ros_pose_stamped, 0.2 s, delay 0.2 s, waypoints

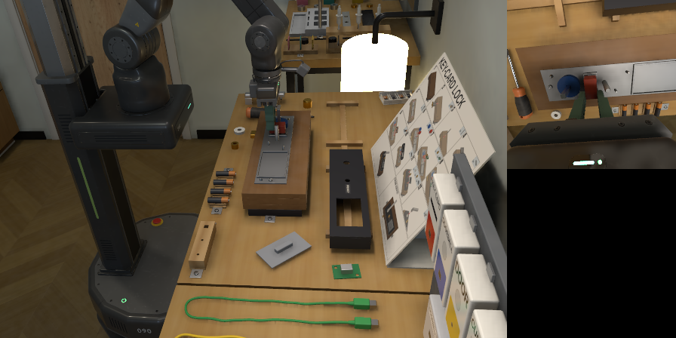R 445 -159 102, 0 0 -100, 0 -100 0, 21. Camera 584 -1263 721, -14 81 -56, 99 12 -8
pose: {position: {x: 0.4447, y: -0.1590, z: 0.1017}, orientation: {x: 1.000, y: 0.002, z: 0.001, w: 0.001}}
gripper: {position: 0.0211}

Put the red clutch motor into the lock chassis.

pose: {position: {x: 0.4447, y: -0.1587, z: 0.0928}, orientation: {x: 1.000, y: -0.005, z: -0.001, w: 0.002}}
gripper: {position: 0.0168}
